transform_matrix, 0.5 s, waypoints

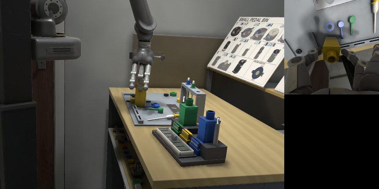R 473 -92 932, -2 -2 -100, -73 -69 3, 63, tips 0 -44 176, 30 124 157, 0 42 178, -30 124 157. Base. Camera -450 -1146 1234, 64 73 -24, 76 -65 6
matrix: 0.688 -0.725 -0.021 0.473 -0.725 -0.688 -0.023 -0.092 0.002 0.031 -1.000 0.932; gripper: 0.063; thumb: 0.000 -0.044 0.176; index: 0.030 0.124 0.157; middle: 0.000 0.042 0.178; ring: -0.030 0.124 0.157
base: 0.000 0.000 0.000

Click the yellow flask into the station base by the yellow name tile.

matrix: 0.688 -0.725 -0.021 0.473 -0.725 -0.688 -0.023 -0.092 0.002 0.031 -1.000 0.933; gripper: 0.043; thumb: 0.000 -0.035 0.176; index: 0.030 0.124 0.158; middle: 0.000 0.031 0.178
